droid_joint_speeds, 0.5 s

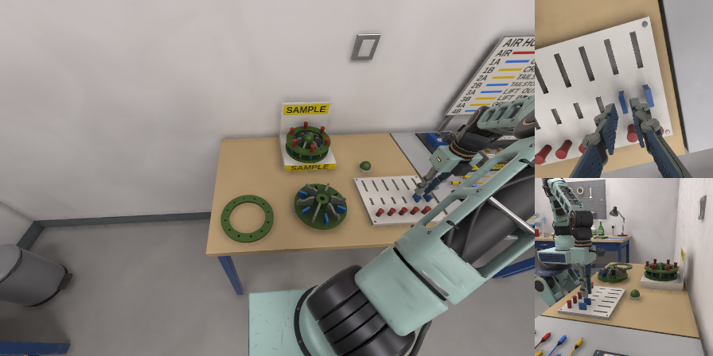R joints 64 48 21 78 -19 57 -38, 405 -458 876, 0 0 -100, 0 -100 0, 22. Torso joints 329. Base. Camera -3 130 1462, 65 -4 -76, -6 -100 0

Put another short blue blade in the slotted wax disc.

[-0.01, 0.07, -0.03, 0.03, -0.02, -0.10, 0.01, 0.84, 0.000, 0.000, 0.000, 0.000]
